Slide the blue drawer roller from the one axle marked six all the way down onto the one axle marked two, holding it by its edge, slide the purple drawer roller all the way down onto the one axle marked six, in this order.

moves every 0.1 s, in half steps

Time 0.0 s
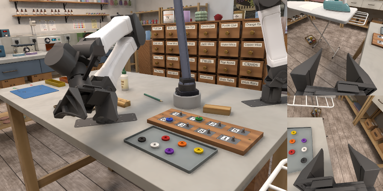C516 R474547367530556423427462444075 L636551395471547417408510538075

hold
R506502502502494507500
R515504507506486515500
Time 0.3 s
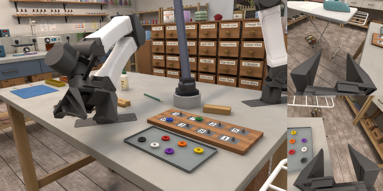C516 R474547367530556423427462443075 L636551395471547417408510538075

R530504513509472527500
R550500521510456539500
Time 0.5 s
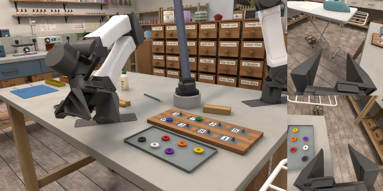C516 R476548367532559426432460439075 L636551395471547417408510538075

R566492529506440551500
R579490536503426558500
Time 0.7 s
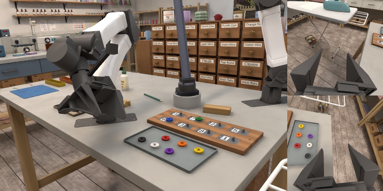C516 R481546368536563431446454430075 L636551395471547417408510538075

R581492545500418561500
R578494553498414564500
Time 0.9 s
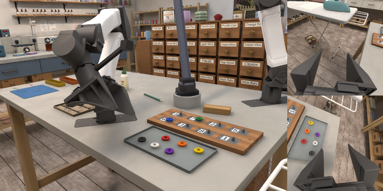C516 R488545370541567438466448422075 L636551395471547417408510538075

R570496560495412565500
R564498565491408567500
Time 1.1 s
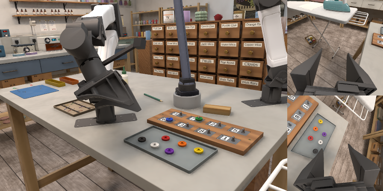C516 R495543374544571445490443418075 L636551395471547417408510538075

R556500569490408565500
R547502570485406565493
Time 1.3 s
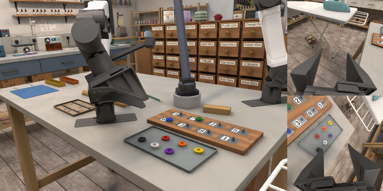C516 R500543378546576453516441421071 L636551395471547417408510538075

R537504569482406562500
R528504568478406561493
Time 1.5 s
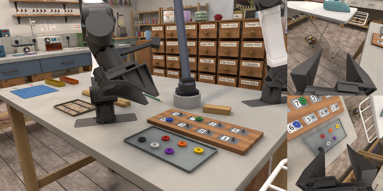C516 R505542382546579460540442429061 L636551395471547417408510538075

R522506566475406559500
R518506562473404558492
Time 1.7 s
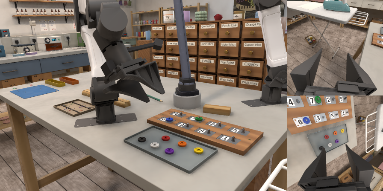C516 R508542387545583466561444444053 L636551395471547417408510538075

R513510558470404555500
R509512553467404553492
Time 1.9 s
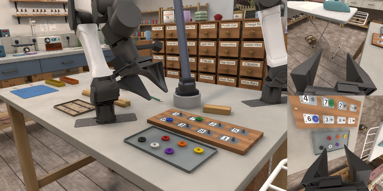C516 R511543392543586471577449462045 L636551395471547417408510538075

R508516549463404550500
R507520543460402548493
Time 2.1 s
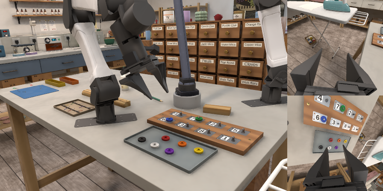C516 R512544396540588474588455484038 L636551395471547417408510538075

R507528536459402546500
R508542532457402542500
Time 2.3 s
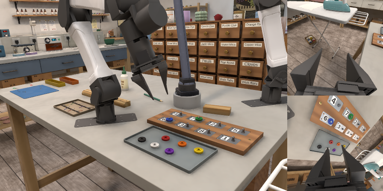C516 R514547400537590476593463508038 L636551395471547417408510538075

R509552527456404540500
R513556525456402534500
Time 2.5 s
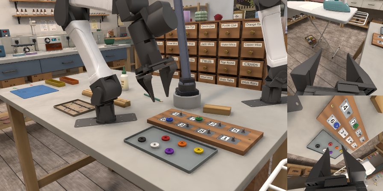C516 R515549403535591477591473532038 L636551395471547417408510538075

R513564525458408531500
R508568526461414530497
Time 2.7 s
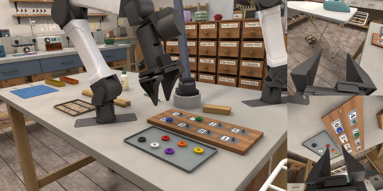C516 R516553407533592478583482552037 L636551395471547417408510538075

R504562521468426525497
R503554515471440521500
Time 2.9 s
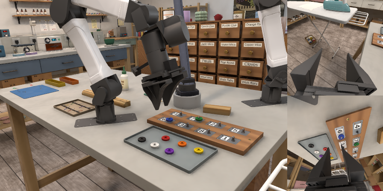C516 R516558410531592478573491567035 L636551395471547417408510538075

R502544507478454516500
R500534503481468511500
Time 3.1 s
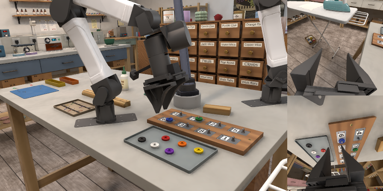C516 R516560411530593478566497575035 L636551395471547417408510538075

R501524498487478507500
R501516496
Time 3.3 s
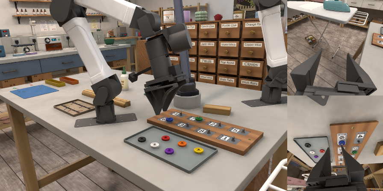C516 R516562411530593477562499578035 L636551395471547417408510538075

R501512496
hold
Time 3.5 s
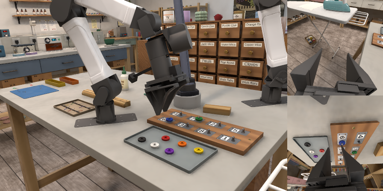C516 R516562411530592477561500579035 L636551395471547417408510538075

hold
hold
R516512502496502495500
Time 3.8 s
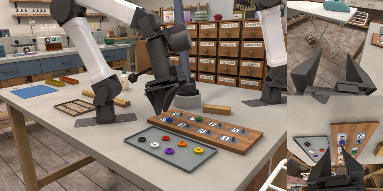C516 R517562411530592476561500579035 L636551395471547417408510538075

R533514506497506485500
R541520512498508480500
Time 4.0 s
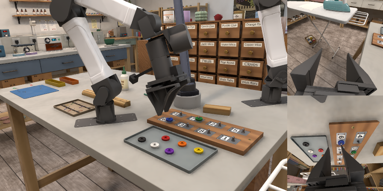C516 R518562411532591476561499579035 L636551395471547417408510538075

R544526519499508482500
R535530517
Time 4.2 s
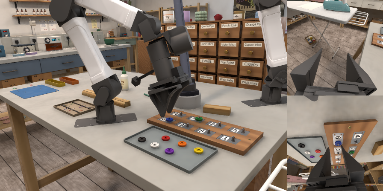C516 R520564413536590476562497579035 L636551395471547417408510538075

R525532510
R514532498498504496500
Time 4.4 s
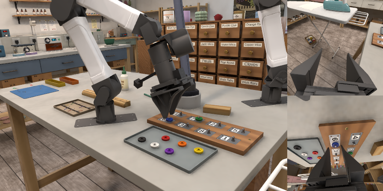C516 R522565414537590476562495578035 L636551395471547417408510538075

R504528488496504499500
R501522486
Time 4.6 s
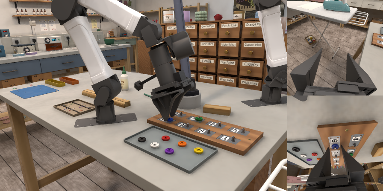C516 R522567414537590476563495578035 L636551395471547417408510538075

R501518486
hold
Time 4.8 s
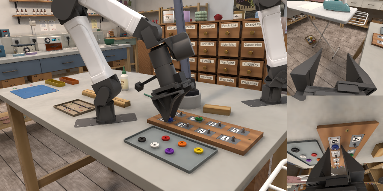C516 R522568413537589475563495578035 L636551395471547417408510538075

R500512490496502502500
hold
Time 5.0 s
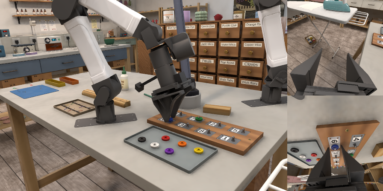C516 R523568413537589475563495578035 L636551395471547417408510538075

R497510490
R497508490496502502496
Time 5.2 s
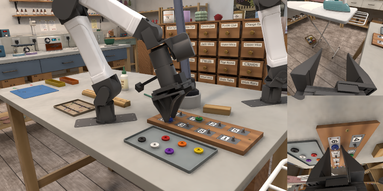C516 R523568413537589475563495578033 L636551395471547417408510538075

R498506493497502500500
R496504492
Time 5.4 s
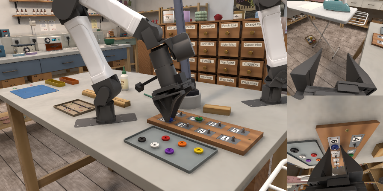C516 R523568413537589475563495578031 L636551395471547417408510538075

R498504493497502500494
hold
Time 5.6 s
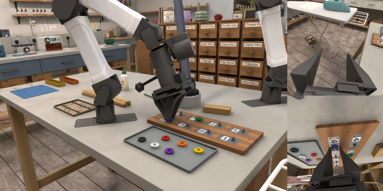C516 R523568413538589475563495578025 L636551395471547417408510538075

R496504492497502500490
hold
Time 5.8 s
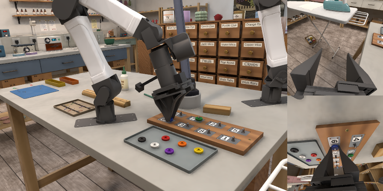C516 R523568413538589475563495578021 L636551395471547417408510538075

hold
R495500496499500502500
R496496499500500500500
R496494499498500499490
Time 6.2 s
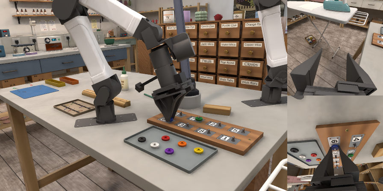C516 R523568413538589475563495578021 L636551395471547417408510538075

R496492499500500497500
R496492499
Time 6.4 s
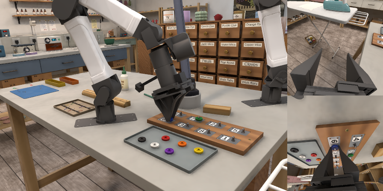C516 R523568413538589475563495578021 L636551395471547417408510538075

hold
hold
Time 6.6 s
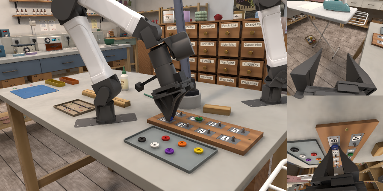C516 R523567413539589475563494578021 L636551395471547417408510538075

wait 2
R496494499
R494492501500500497500
R494488501
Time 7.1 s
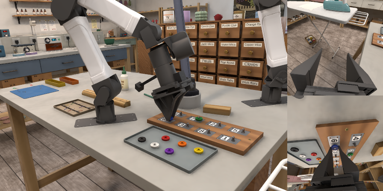C516 R523567413539589475563494578021 L636551395471547417408510538075

R494488501
R494488501500500497500
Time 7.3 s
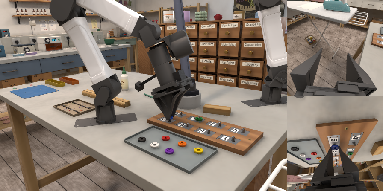C516 R523566413540588475563494578021 L636551395471547417408510538075

R494488501500500497500
R494486501499500494500
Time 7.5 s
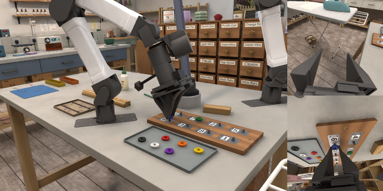C516 R523565413540588475563494578021 L636551395471547417408510538075

R494482501499500494500
R494480501499500492500
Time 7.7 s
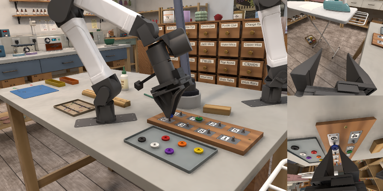C516 R523564413542587474562493578021 L636551395471547417408510538075

R492480501501500493500
R490484500499500494500
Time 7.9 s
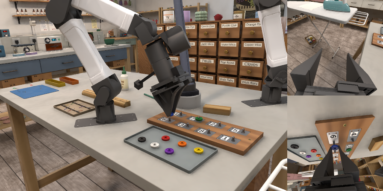C516 R523563413545586474562491578021 L636551395471547417408510538075

R489488501
hold
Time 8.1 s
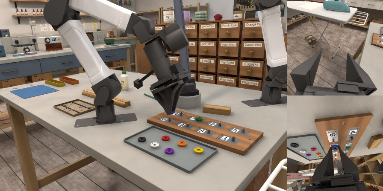C516 R524561413547584473562490578021 L636551395471547417408510538075

hold
hold
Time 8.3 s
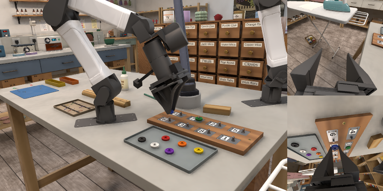C516 R523561413546584473562490578021 L636551395471547417408510538075

hold
R511484499501494498500
R534468496501488496500
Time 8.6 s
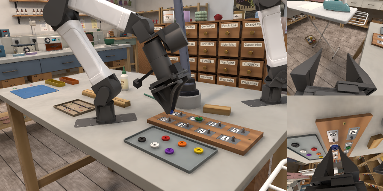C516 R523561413546584473562490578021 L636551395471547417408510538075

R568462487499480494500
R604462474498472496500
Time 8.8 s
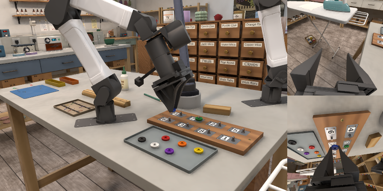C516 R527559412547584475559490580021 L636551395471547417408510538075

R625474463494466501500
R634488455494460505500
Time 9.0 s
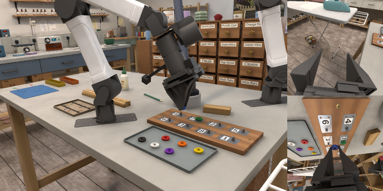C516 R534558410547586478555492583021 L636551395471547417408510538075

R630494454494460508500
R617496454495460509500
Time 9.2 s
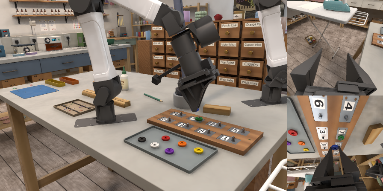C516 R543558406545587480548495588021 L636551395471547417408510538075

R604496457495466506500
R591502462495470504500
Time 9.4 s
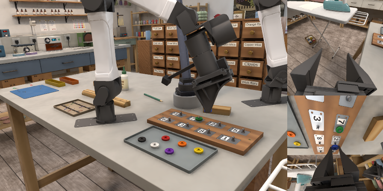C516 R551558403546587482542496591021 L636551395471547417408510538075

R559520473496478505500
R531540483
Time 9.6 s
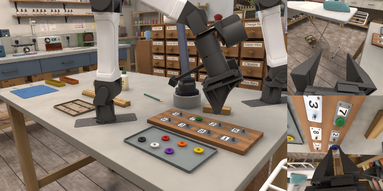C516 R555559401545588484537498593021 L636551395471547417408510538075

R512542491501490506500
R508534493
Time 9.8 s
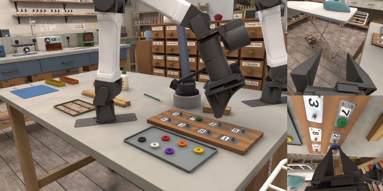C516 R555562401544588484535499593021 L636551395471547417408510538075

R505528496
hold
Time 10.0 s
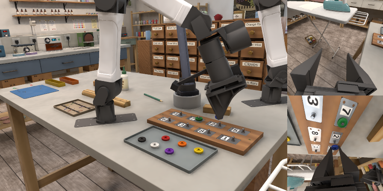C516 R556562400545588484535499594021 L636551395471547417408510538075

hold
hold
hold
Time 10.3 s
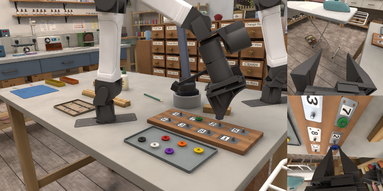C516 R556562400545588484535499594021 L636551395471547417408510538075

R499524492499500504500
R499528489496502505500
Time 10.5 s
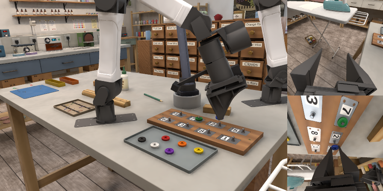C516 R556563400545588484535499594021 L636551395471547417408510538075

R499530492498502506500
R498528496501500506500
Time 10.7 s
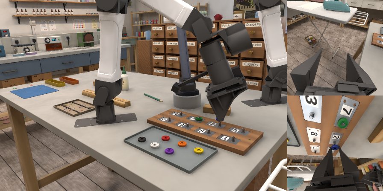C516 R556564400544588484535499594021 L636551395471547417408510538075

hold
R494518498
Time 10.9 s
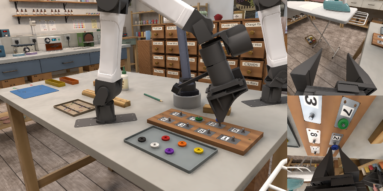C516 R556564400544589485535499594021 L636551395471547417408510538075

hold
R494514498
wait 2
R494520498501500506500
R494524498502500507500
R490528497500500510500
